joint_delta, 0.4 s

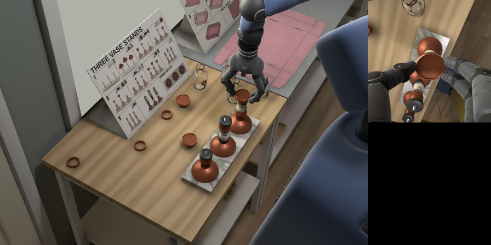R joints 115 52 -125 125 -70 4 -52, 608 -310 183, -1 0 -100, -85 -53 1, 47, tips 0 -36 176, 15 35 178, -15 33 178. Torso joints 767. Base. Camera -178 660 1399, 50 -45 -74, -66 -75 1

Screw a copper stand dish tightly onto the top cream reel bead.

R481509524498482494954485t500511497i500494498m500494499 T501
